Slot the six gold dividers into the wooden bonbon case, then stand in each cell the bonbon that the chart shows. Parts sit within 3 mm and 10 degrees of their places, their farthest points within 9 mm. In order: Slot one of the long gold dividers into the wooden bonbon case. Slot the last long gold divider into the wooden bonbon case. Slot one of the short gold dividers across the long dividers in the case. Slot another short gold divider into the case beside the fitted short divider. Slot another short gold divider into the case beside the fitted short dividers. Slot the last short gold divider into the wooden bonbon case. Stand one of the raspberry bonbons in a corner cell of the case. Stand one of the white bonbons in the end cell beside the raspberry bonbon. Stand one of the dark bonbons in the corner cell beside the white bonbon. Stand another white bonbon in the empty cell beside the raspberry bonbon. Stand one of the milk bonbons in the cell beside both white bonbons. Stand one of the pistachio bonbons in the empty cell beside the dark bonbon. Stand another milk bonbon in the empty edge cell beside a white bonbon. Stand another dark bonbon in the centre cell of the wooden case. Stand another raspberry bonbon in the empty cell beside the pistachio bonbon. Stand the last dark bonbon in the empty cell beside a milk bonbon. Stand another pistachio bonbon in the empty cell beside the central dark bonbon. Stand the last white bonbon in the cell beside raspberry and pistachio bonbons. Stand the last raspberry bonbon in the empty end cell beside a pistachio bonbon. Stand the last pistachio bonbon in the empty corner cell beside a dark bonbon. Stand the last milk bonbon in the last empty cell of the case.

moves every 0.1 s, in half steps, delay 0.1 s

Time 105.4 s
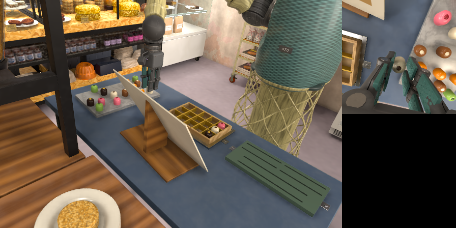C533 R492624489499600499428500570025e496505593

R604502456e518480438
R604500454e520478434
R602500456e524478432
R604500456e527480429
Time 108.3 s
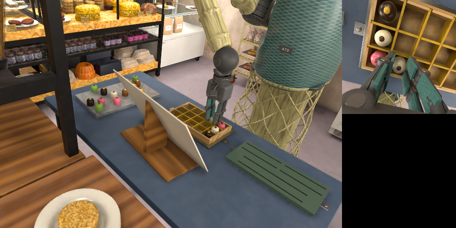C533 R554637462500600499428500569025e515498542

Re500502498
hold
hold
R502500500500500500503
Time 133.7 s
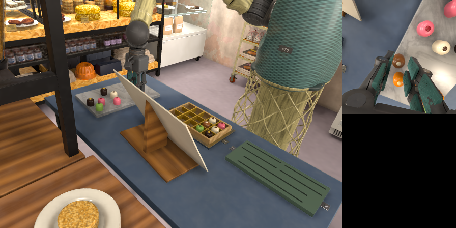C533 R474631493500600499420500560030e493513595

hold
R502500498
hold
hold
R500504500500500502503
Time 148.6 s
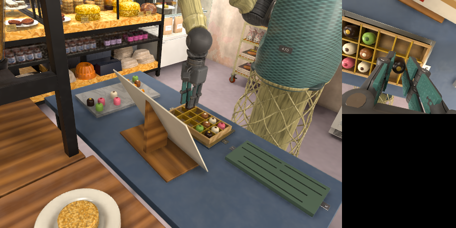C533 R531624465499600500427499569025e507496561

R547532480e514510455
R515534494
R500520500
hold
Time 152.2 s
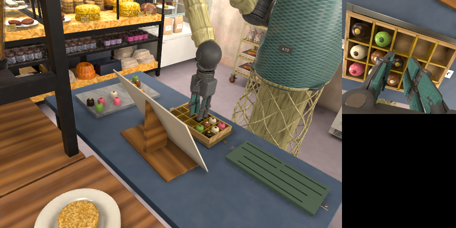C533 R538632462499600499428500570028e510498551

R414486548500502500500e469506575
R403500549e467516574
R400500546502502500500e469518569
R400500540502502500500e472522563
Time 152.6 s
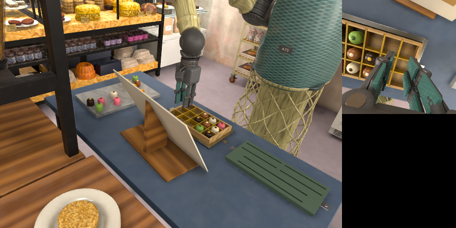C533 R521627471500600499429501570028e504499567

R397500536e477520558
R398500530500502502500e480522548
R395498521e481524540
R393500517500502500500e482528530
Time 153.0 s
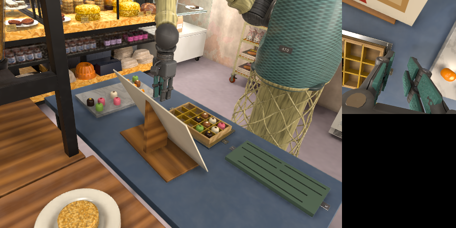C533 R499627479500600499430500571028e498504580

R394500511500502500500e486528518
R393500505e487528508
R395500501500502502500e488530499
R400502496e489530491
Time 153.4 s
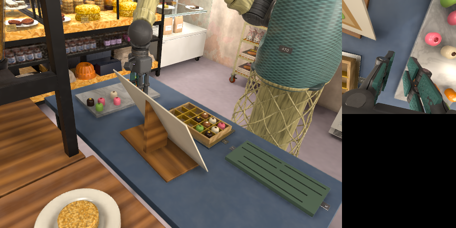C533 R476627482501600499431501572028e495510585

R412508493500502502500e490532485
R442514493500502502500
R472520497
R492514497
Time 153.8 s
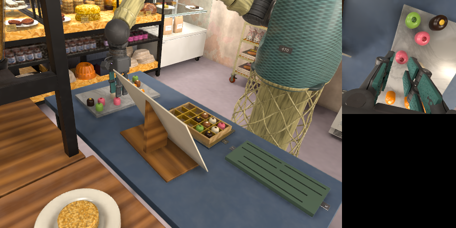C533 R457629482500600500432501573028e493517583

hold
hold
hold
hold
hold
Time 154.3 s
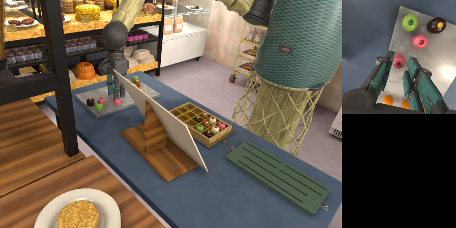C533 R456631481500600500432500573028e492518582

R504496499
hold
hold
hold
R500506500500500500504
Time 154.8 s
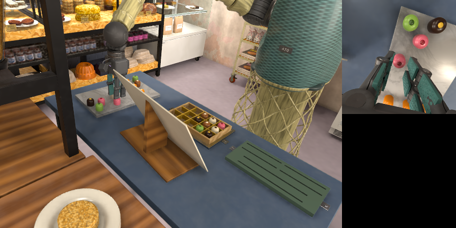C533 R456630481500600499432500573028e492517582

R500512500
R502516498
R502516498
R502516500
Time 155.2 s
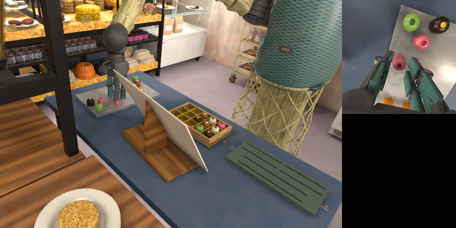C533 R456633481500600500432500573032e492518581

R502514500
R502508500
hold
hold
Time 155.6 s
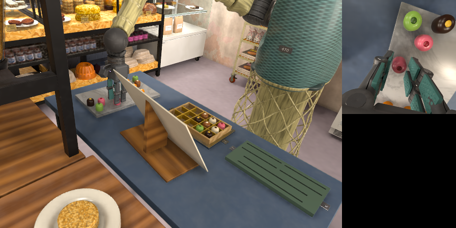C533 R456636481500600500432500573032e492519580

R500498498500500500491
hold
hold
hold
hold
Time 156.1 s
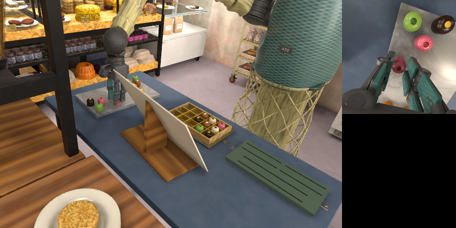C533 R456636481500600500432500573026e492519580

R502500500500500500496
hold
hold
R502486500
R502470500
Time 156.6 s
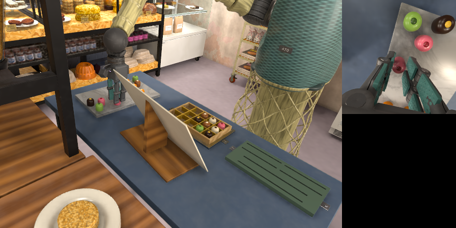C533 R456635481500600500432500573025e492519580

R504452500e504482515
R510444501e506476519
R540454505e507470521
R573470509e509466523
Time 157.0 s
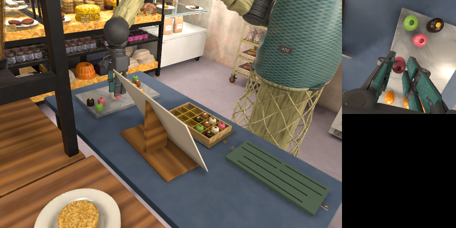C533 R458626481500600499432500573025e493515583

R596486508502498500500e512466518
R604494503e511470507
R607502495500498500500e513472496
R604502489500498500500e514474486
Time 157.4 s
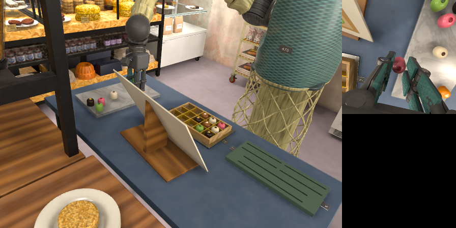C533 R478623482499600500431500573025e495508586

R603502482e515476474
R600500474500498498500e517478462
R599500466e518480450
R596500457500498498500e521482442
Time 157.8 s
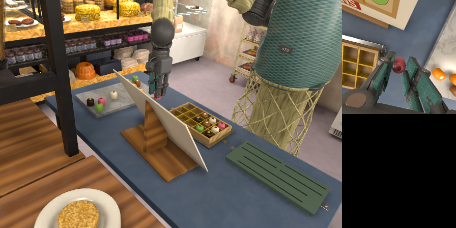C533 R500624478499600500430500572025e499502581

R591500449e522486432
R588502442500496500500e525490427
R584502436e528492421
R579502431e530498421
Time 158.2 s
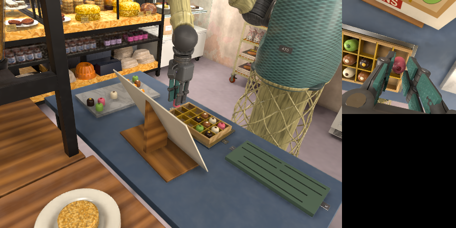C533 R519624467499600500429499570025e504499567

R566514438
R551526450500498498500
R528530471
R509530489
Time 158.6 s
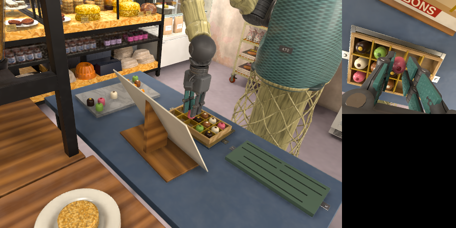C533 R532628454500600501428499570025e510499550

R500518500
Re496506503
hold
hold
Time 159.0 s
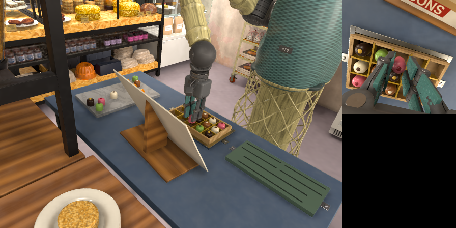C533 R532631454500600500428500570025e510501547

hold
hold
hold
R500500502
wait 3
R500508498
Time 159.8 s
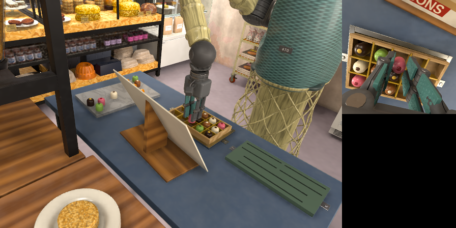C533 R532631454500600500428500570025e510502548

R500516498
R500524500
R500524500
R500520500498500502500
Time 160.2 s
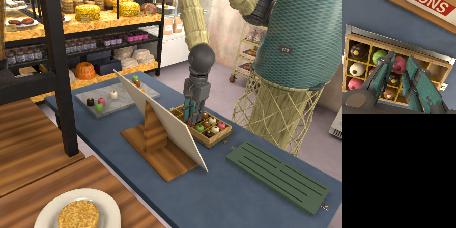C533 R532635454500600500428500569025e510503546

R500512500e496508498
R502504500500500500500
R500502500
R500500500
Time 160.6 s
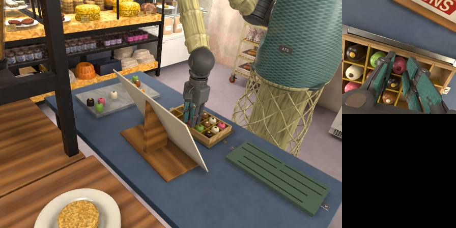C533 R532637454500600500428500570025e510505545

hold
hold
R500500500500500500510
R500500500500500500503
hold
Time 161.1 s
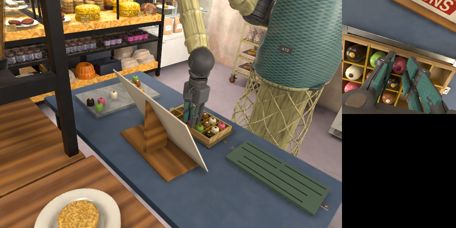C533 R532637454500600500428500569030e510505545

hold
hold
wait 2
R500486500
R498470502
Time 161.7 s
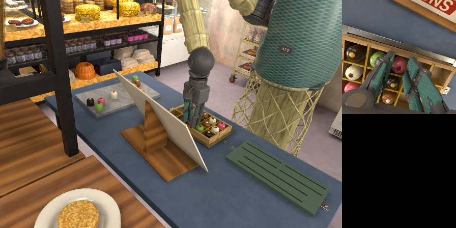C533 R532637454500600500428500570028e510505545

R486450514500502500500
R470444531500506500500e489474555
R447460550500508500500e477484572
R427486566500508500500e470498579
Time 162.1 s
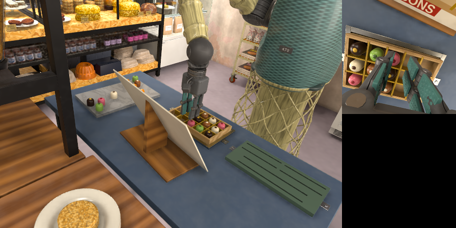C533 R528628457499600499430500571028e509500552

R415500566500510500500e468506579
R412500562500510500500e471510575
R410500557502510500500e475512570
R405500553502510500500e478516566
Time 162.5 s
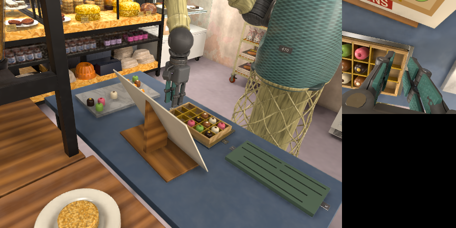C533 R511626471500600499435501576028e502500569

R400498544500510500500e479518556
R397498536500510500500e480522548
R396500525500510502500e484524532
R395500517502510502500e487524521
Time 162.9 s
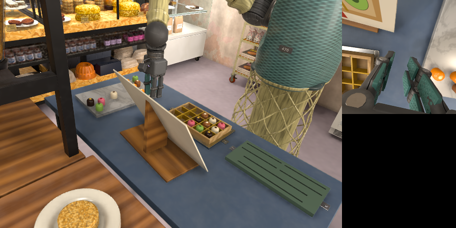C533 R490626481500600499440501580028e497505582

R394498509500510502500e487526508
R393500501500510502500e488528497
R392500493500510500500e490530483
R391500485500508500500e492534471
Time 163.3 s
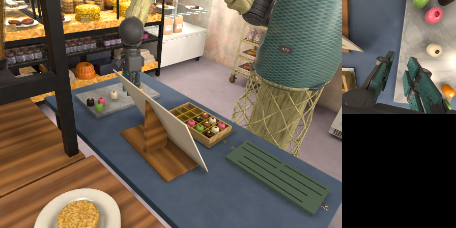C533 R467626484500600499447501585028e494511585

R394500475500508502500e493536459
R399500469500510502500e494540449
R407502466500510502500e497542443
R415508467500508502500e501542444
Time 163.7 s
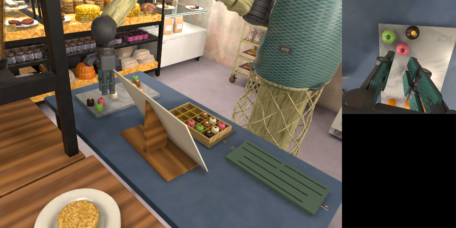C533 R444626480501600500452501588028e493519577

R444516477500506502500e501534458
R473520487e499526478
R495516495
R500504498
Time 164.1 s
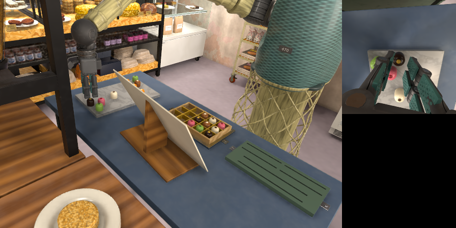C533 R431630475501600500457500590028e492527568

R502500498500500502500
hold
R502500498500500502504
R502504498
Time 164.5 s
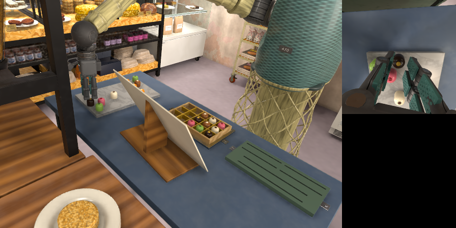C533 R430630475500600500457500590028e492527568

R502510500500500500500
R502516500
R500518500
R500516500
